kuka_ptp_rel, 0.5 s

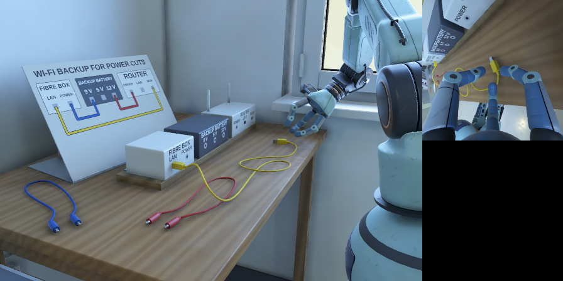R joints 74 51 82 56 77 39, 271 -466 830, 61 42 -67, -55 -38 -74, 31, tips 0 -23 147, 20 12 146, -20 12 146. Torso joints 185. Base. Camera 3 685 1144, 41 -86 -29, -90 -43 0

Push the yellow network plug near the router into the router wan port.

PTP_REL {A1 -1.54, A2 0.02, A3 1.62, A4 1.21, A5 -2.43, A6 -0.38}
GRIP(31.0)
